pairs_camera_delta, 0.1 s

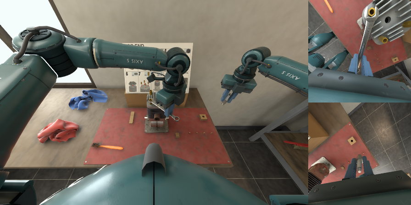R 362 -16 515, 0 70 72, 93 25 -25, 19. L 61 40 424, 0 73 69, 72 -48 51, 12. Base. Head 0 46. Camera 589, 0 -70 -72

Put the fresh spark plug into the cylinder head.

R: position x=-1 y=+0 z=-1 rotation rx=+0.0 ry=+0.1 rz=-0.1 grip=-10 | L: position x=-14 y=+8 z=-8 rotation rx=-0.5 ry=+4.2 rz=+5.0 grip=-12 | base forward=+0 left=+0 turn_left=+0.0
